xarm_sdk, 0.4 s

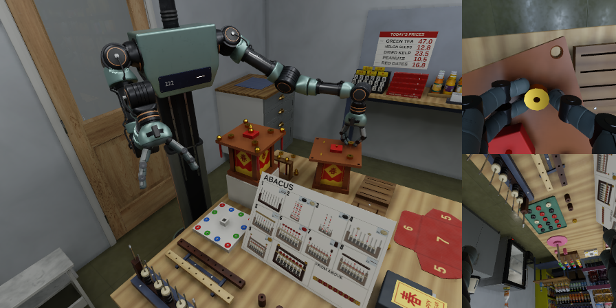R 541 -238 398, 56 0 -83, 0 100 0, 126, tips 0 -75 146, 12 74 147, -12 74 147. L 509 602 196, 0 0 -100, 97 24 0, 19, tips 0 18 146, 12 -18 147, -12 -18 147. Base. Camera 1142 -350 795, -76 39 -52, 50 86 -8
right.set_servo_cartesian([540.8, -238.0, 398.1, -179.9, 34.3, 180.0])
right.set_gripper_position(850)
right.move_thumb(0.0, -74.9, 145.6)
right.move_index(11.5, 73.7, 146.7)
right.move_middle(-11.5, 73.7, 146.7)
left.set_servo_cartesian([508.9, 601.9, 196.0, -179.9, 0.3, 103.6])
left.set_gripper_position(127)
left.move_thumb(0.0, 18.1, 145.9)
left.move_index(11.5, -17.9, 146.7)
left.move_middle(-11.5, -17.7, 146.9)
base.move(0.0, 0.0, 0.0)

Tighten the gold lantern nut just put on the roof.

right.set_servo_cartesian([540.9, -237.9, 398.2, -179.9, 34.3, 180.0])
right.move_index(11.5, 73.6, 146.8)
right.move_middle(-11.5, 73.6, 146.8)
left.set_servo_cartesian([509.1, 600.9, 195.9, -179.7, 0.1, 76.5])
left.set_gripper_position(1)
left.move_thumb(0.0, 5.1, 139.9)
left.move_index(11.5, -7.6, 143.1)
left.move_middle(-11.5, -5.6, 142.6)
base.move(0.0, -0.1, 0.0)
